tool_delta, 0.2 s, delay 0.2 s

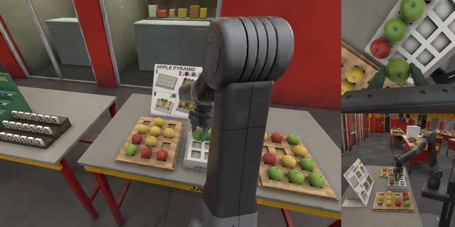R 130 520 546, 0 100 0, 56 0 -83, 55. Base. Camera 626, 0 59 81, 100 0 0

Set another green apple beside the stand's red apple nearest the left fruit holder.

R500500542499501501497 B500500500
